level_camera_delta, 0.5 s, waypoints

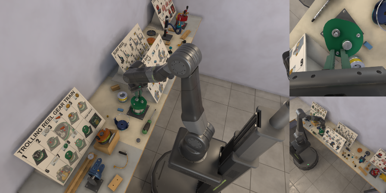R -37 906 754, 0 100 0, -87 0 -49, 14. Base. Camera 1822, 0 77 64, 100 0 0

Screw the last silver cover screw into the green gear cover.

R500501501500501500486 B500500500
